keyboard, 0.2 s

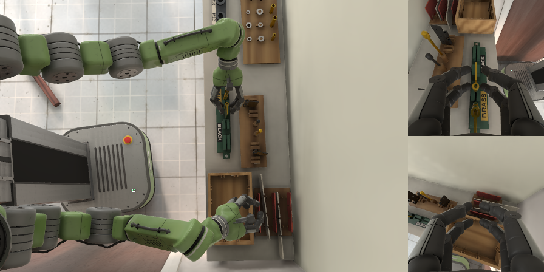R 135 1041 -67, 64 74 21, 31 0 -95, 12, tips 18 -14 147, 18 14 147, -18 14 146, -18 -14 146. L 75 1176 260, 2 71 -70, -100 1 -2, 18, tips 18 17 147, 18 -17 147, -18 -17 146, -18 17 146. Camera 1261, 0 99 14, 100 0 0

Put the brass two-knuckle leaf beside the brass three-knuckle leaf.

R> x1 L> f1 s4 k6 x1
